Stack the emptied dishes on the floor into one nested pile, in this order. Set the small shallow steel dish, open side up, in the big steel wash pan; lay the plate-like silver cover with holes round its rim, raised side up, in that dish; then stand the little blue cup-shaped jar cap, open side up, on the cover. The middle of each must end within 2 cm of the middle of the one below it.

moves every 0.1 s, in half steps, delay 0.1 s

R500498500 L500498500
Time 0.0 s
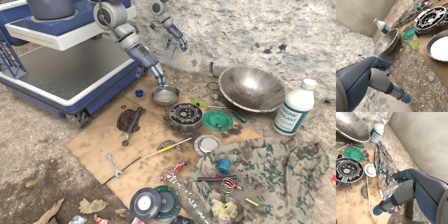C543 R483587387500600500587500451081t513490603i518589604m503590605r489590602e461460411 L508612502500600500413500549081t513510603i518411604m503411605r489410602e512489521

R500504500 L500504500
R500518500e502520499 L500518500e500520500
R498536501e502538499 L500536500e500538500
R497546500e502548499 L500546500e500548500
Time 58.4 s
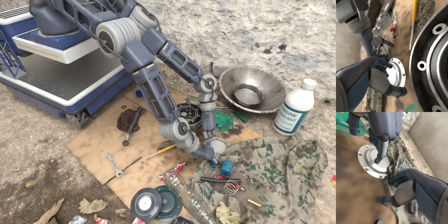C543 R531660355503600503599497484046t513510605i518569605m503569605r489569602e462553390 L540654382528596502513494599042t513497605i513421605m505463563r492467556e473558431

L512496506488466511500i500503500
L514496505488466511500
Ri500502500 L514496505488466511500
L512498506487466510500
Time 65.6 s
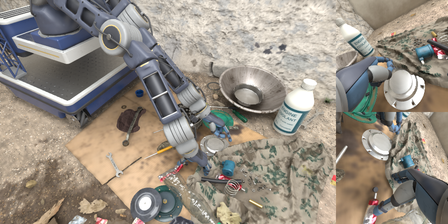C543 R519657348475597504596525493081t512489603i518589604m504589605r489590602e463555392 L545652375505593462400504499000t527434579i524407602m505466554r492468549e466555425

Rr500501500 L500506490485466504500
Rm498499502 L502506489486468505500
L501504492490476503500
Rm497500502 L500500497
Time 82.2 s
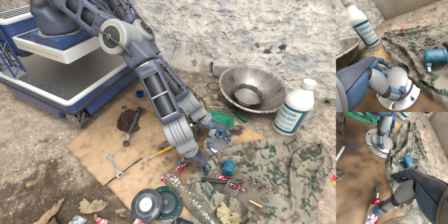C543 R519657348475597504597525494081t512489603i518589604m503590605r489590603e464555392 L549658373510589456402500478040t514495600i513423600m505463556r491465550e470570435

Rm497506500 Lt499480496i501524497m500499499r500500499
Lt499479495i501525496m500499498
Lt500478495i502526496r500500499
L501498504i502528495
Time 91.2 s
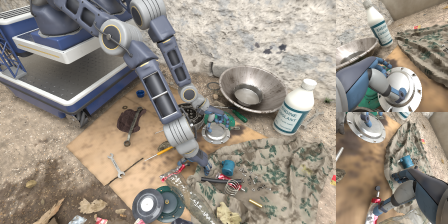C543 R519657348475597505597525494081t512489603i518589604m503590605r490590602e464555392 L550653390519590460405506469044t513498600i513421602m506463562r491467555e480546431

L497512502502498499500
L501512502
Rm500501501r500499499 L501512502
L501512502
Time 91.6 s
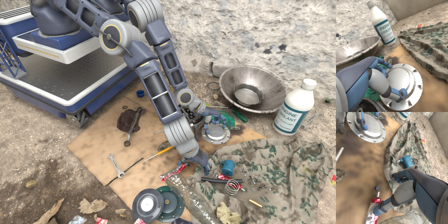C543 R519657348475597505597525494081t512489603i518589604m503590605r490590602e464555392 L548655391522590463406509466045t513500601i513422602m506463562r491467555e479549431

Rm500500501 L500508500
L498504501t499500500
Rr500500501
Lt498500500
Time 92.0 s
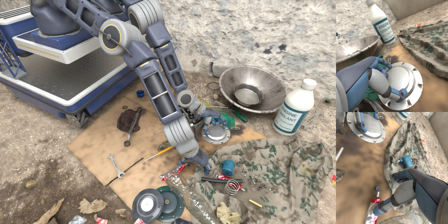C543 R519656348475597504597525494081t512489603i518589604m503590606r490590601e464555392 L549657391522590463406509466045t513500601i513421602m506463562r491467555e479551431

hold
Lt499500500i500505494
Rm500501499 L498504501
L500506500i500505494
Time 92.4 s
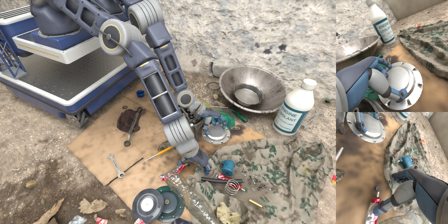C543 R519656348475597504597525494081t512489603i518589604m503590606r490590602e464555392 L549657391522590463406509466045t513501601i513422601m506463562r491467555e479551431

Lt499494500i500505502
L500500500t499486500i501511504m500500498r500499498
Lt499480499i501517502m500500497r500500497
hold
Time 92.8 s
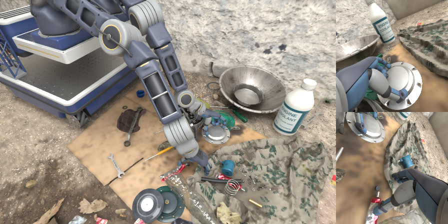C543 R519657348475597505597525494081t512489603i518589604m503590605r490590602e464555392 L549658392522590463406509466046t514501601i512423599m506463561r491466555e479552432

Rr499500500 Lm500500497r500500498
Rm500500501 L498504501i502517498r500500498
Lt497488500i502513499m500500497r500500498
hold
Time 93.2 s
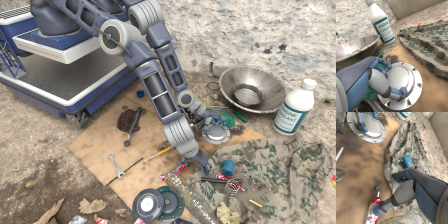C543 R519657348475597505597525494081t512489603i518589604m503590605r489590602e463555392 L549657391522590462406508466041t516497601i512424600m506463558r491466551e479551432

Lt495490500i502513499m500500498r500499498
Rr500500499 Lt494488500i501514499m500499498
L497504500t494487500i501515499
L497502500t494486499i502516498r500499499
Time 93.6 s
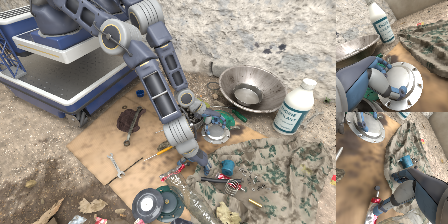C543 R519656348475597504597525494081t512489603i518589604m503590606r489590602e464555392 L549657392521590462406508466041t516497601i513425600m506463555r491466549e479551432

L497500500
Rr500500501 L497496500
Rm501500499 L497492500t495485499i502517498m500500499r500499499
L500486500
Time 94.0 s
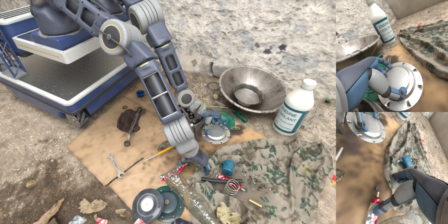C543 R519656348475597504597525494081t512489603i518589604m503589606r489590602e464555392 L549657391521590462406508466041t513497601i514425600m506462554r491465548e479551432

L502482499
L503476498
L503476498t502484499i500516498m500500499r500500499
Rm500500501 L502484499
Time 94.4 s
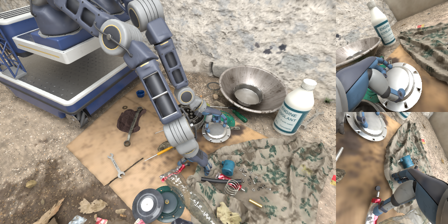C543 R519657348475597505597525494081t512489603i518589604m504590605r489590602e464555392 L549653391522590463406509466041t509497601i514425600m506462553r491464547e479547431

Lt504484499
hold
Rm499500500
L501492502
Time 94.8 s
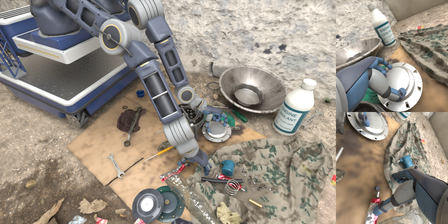C543 R519656348475597504597525494081t512489603i518589604m504590605r489590602e464555392 L549652391522590463406509467041t512497601i514425600m506462552r491464547e479546430

L506476501
L508458501
L512444503501498502500
Rm500501500 L515438506502498503500
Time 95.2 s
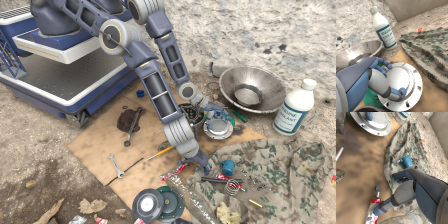C543 R519656348475597505597525494081t512489603i518589604m503590605r489590602e464555392 L550647391522590463406509466041t512497601i514425600m506462552r491464547e480541429

L518432511502498506500
L523430518502498506500
L535432526504498505500
L545442539505498506500
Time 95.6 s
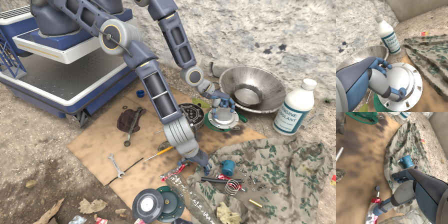C543 R519656348475597505597525494081t512489603i518589604m504590605r489590602e464555392 L555633394519592465406506465041t512497601i514425600m506462552r491464547e483527430

L555456553503496508500
L561468564503496508500e534478532
L565474566502498506500e532486533
L565476566502498506500e537490539
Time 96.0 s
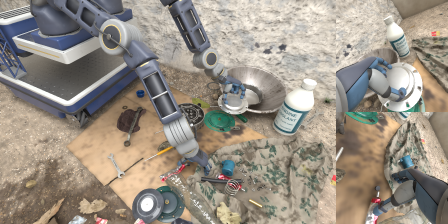C543 R519656348475597505597525494081t512489603i518589604m504590605r489590602e464555392 L567624406515593468407502463041t512497601i514425600m506462552r491464547e489519435

Rm499500500 L565484569
L563494570502498503500
L563506570t502484499
Rm499501501 L563514570
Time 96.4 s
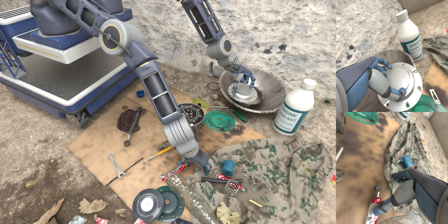C543 R519657348475597505597525494081t512489603i518589604m503590605r489590602e463555392 L581622421512594469408500462041t512497601i514425600m506462552r491464547e497518445

L560520570
L559520568
L556528568
L551534561
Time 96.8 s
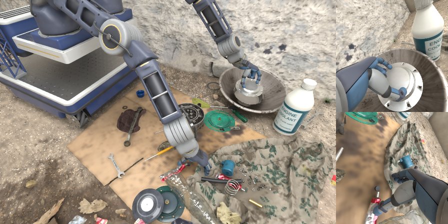C543 R519656348475597504597525494081t512489603i518589604m503589606r489590602e464555392 L593627435512594469408500462041t514498601i513426600m506462552r491464547e507525458

Rm499501499 L535540546
L517546530
L505552516
Rm500501500 L500548510
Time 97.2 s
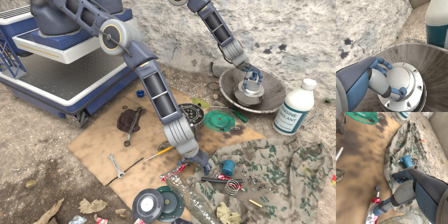C543 R519656348475597504597525494081t512489603i518589604m503590605r489590602e463555392 L600637444512594469408500462041t514498601i513426600m506462552r491464547e511538471

L499526506
hold
hold
hold
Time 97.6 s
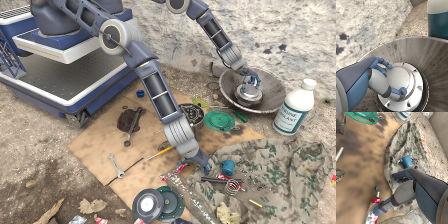C543 R519656348475597504597525494081t512489603i518589604m503590605r489590602e464555392 L600642445512594469408500462041t514498601i513426600m506462552r491464547e511546474

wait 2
L499498498
hold
L499496498
L499496498
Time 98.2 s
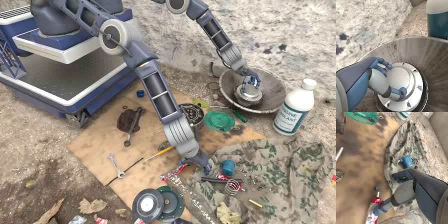C543 R519656348475597504597525494081t512489603i518589604m503590605r489590602e463555392 L600642445512594469408500462041t514498601i513426600m506462552r491464547e510547474

hold
hold
L500506503
L498518507
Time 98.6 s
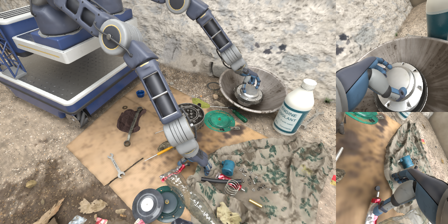C543 R519656348475597504597525494081t512489603i518589604m503590605r489590602e463555392 L600642445512594469408500462041t514498601i513426600m506462552r491464547e510546473

L496524508
L498524507
L498520504
Rm501500500 L500516503
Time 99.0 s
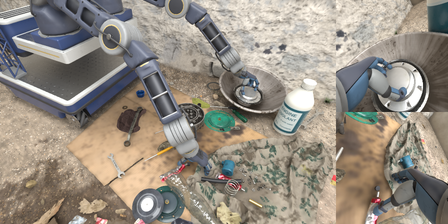C543 R519656348475597504597525494081t512489603i518589604m503590605r489590602e463555392 L599647446512594469408500462041t514498601i513426600m506462552r491464547e509552475

L500512503
L500510503
L498506501
L498504501
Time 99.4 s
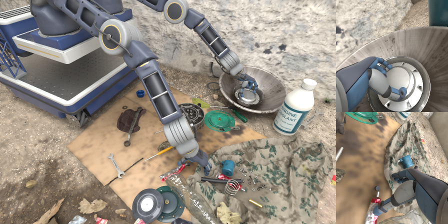C543 R519656348475597504597525494081t512489603i518589604m504590605r489590602e463555392 L599650446512594469408500462041t514497601i513426600m506462552r491464547e507558476

L498502501
hold
hold
R495482504m499500500 Lt499489499i500510499
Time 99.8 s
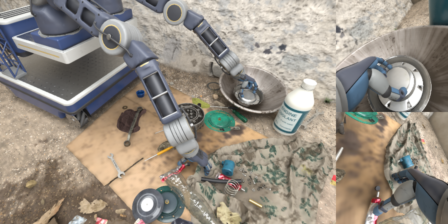C543 R519656348475597504597525494081t512489603i518589604m504590605r489590602e463555392 L599651447512594469408500462041t514498601i514426600m506462552r491464547e507560477

R492464506r500500499 L497500500t500497500i500502500
R487446510 L497498500t500502502i500498502
R477434512 Lt496503503i500496505
R464424512499502498500m501500500 Lt499504503i500496505
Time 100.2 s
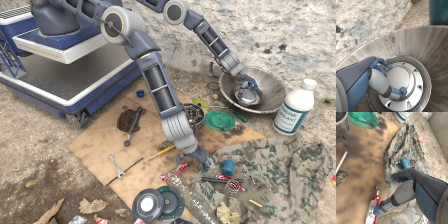C543 R518651349475597504597525494081t512489603i518589604m503590605r489590602e468544393 L599651447512594469408500462041t514498602i514425600m506462552r491464547e507559477

R449420509499506498500r500500501 L497498500t498503502
R430426497498512494500 Lt499502501
R417434490497518490500 L499496498t500502500
R407440483496522488500 L499482496t502501500i500501501
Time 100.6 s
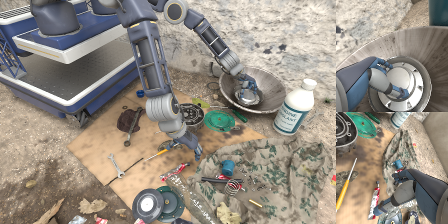C543 R507635350478597504597522489081t512489603i518589604m504590605r489590602e468519390 L599650447512594469408500462048t513502605i513421605m506462552r491464547e507558476

R407440483496522488500 L500464493t503501500
R407442480496522491500 L497440492t501499500i500499501m500500502r500501501
R411446482496522491500 L492428493t498500500m500501505r500501504e511398459
R425454484496518491500 L490428497i499498500m500502506r500502505
